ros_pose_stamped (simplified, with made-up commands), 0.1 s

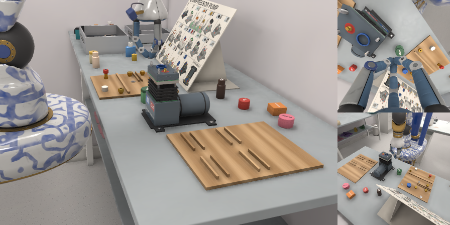R 409 110 164, 1 1 -100, -25 97 0, 1, tips 0 -7 146, 8 4 147, -8 4 147. Base. Camera 167 -825 406, 28 87 -40, 96 -29 3
pose: {position: {x: 0.4086, y: 0.1098, z: 0.1639}, orientation: {x: -0.125, y: 0.992, z: 0.002, w: 0.006}}
gripper: {position: 0.0006}
thumb: {thumb_x: 0.0000, thumb_y: -0.0073, thumb_z: 0.1462}
index: {index_x: 0.0077, index_y: 0.0040, index_z: 0.1469}
middle: {middle_x: -0.0080, middle_y: 0.0040, middle_z: 0.1470}
base: {forward: 0.0000, left: 0.0000, turn_left: 0.000}

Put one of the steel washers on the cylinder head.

pose: {position: {x: 0.4008, y: 0.0762, z: 0.1877}, orientation: {x: -0.060, y: 0.998, z: -0.001, w: 0.003}}
gripper: {position: 0.0000}
thumb: {thumb_x: 0.0000, thumb_y: 0.0000, thumb_z: 0.1424}
index: {index_x: -0.0050, index_y: -0.0031, index_z: 0.1393}
middle: {middle_x: 0.0036, middle_y: -0.0023, middle_z: 0.1401}
